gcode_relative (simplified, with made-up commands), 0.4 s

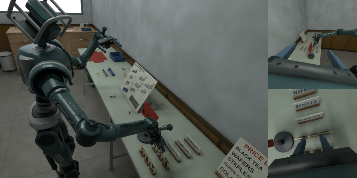R 542 -479 925, 44 0 -90, -1 -100 -1, 47. L 443 97 1312, 19 -96 -18, -96 -15 -25, 110. Base. Camera 90 -999 1658, 38 78 -50, 91 -40 7

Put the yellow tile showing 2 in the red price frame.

T1 G91 G1 X0.3 Y0.4 Z-14.5 A0.1 B0.0 C0.1 S46.6
